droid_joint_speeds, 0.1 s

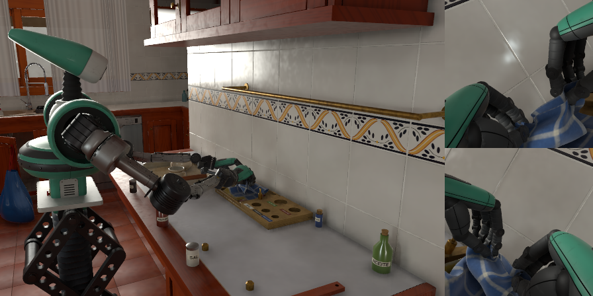R joints 49 27 -63 76 -6 -15 68, 659 -15 79, 53 38 -76, 72 28 64, 0, tips 14 49 120, 22 57 126, 4 54 125, -13 49 122, -28 51 109. L joints 43 22 -45 66 65 -11 -19, 689 60 73, 52 -39 -76, -69 32 -64, 0, tips 19 -49 120, 21 -62 127, 5 -50 123, -13 -50 122, -27 -51 109. Torso joints 333. Base. Camera -86 -1312 591, 43 87 -23, 90 -45 -1

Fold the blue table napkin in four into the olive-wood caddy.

[0.00, 0.01, 0.00, 0.01, 0.00, 0.00, 0.00, 1.00, 0.000, 0.000, 0.000, 0.000, 0.000, 0.000, 0.000, 0.000, 0.000, 0.000, 0.000, 0.000, 0.000, 0.000, 0.000, -0.01, -0.01, 0.03, 0.01, -0.01, -0.01, -0.01, 1.00, 0.000, 0.000, 0.000, 0.000, 0.000, 0.000, 0.000, 0.000, 0.000, 0.000, 0.000, 0.000, 0.000, 0.000, 0.000, 0.000, 0.000, 0.000, 0.00]
